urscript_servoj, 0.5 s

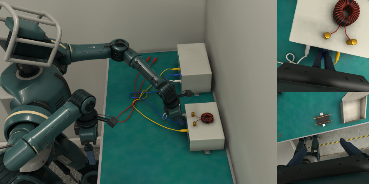R joints 3 116 29 125 -50 98 -136, 279 -307 358, 0 0 -100, 0 -100 0, 110. L joints 82 17 -99 68 70 -65 58, 611 84 50, 33 0 -94, 0 -100 0, 11. Torso joints 407. Base. Camera 491 -1168 1344, -4 75 -66, 100 -1 -8
servoj([0.0542, 2.0286, 0.5131, 2.1807, -0.8666, 1.7172, -2.3665]) # right
rq_move(0) # right
servoj([1.4317, 0.2978, -1.7358, 1.1901, 1.2276, -1.1358, 1.0087]) # left
rq_move(230) # left
set_torso([0.407])
set_base([0.000, 0.000, 0.0000])

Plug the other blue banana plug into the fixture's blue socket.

servoj([0.0589, 2.0273, 0.5141, 2.1805, -0.8640, 1.7213, -2.3658]) # right
servoj([1.4492, 0.3097, -1.7573, 1.2256, 1.2186, -1.1252, 1.0394]) # left
rq_move(254) # left
set_torso([0.406])
set_base([0.001, 0.000, -0.0006])
